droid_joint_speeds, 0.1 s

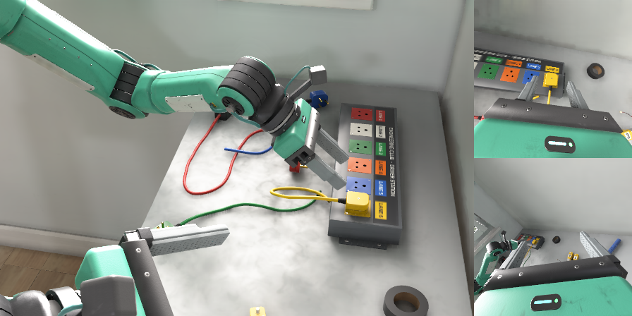R joints 23 34 9 126 -115 74 12, 587 -285 1135, 77 56 -30, 47 -82 -32, 110. L joints 35 25 -35 105 -164 76 34, 707 172 919, 74 -9 -66, -11 -99 1, 60. Torso joints 640. Camera 618 -589 1514, -8 79 -61, 100 10 -1

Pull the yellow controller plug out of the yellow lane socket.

[-0.01, 0.00, 0.01, 0.00, 0.00, 0.00, -0.01, 0.00, 0.02, 0.02, -0.04, -0.01, 0.01, -0.01, 0.03, 0.45, 0.001]
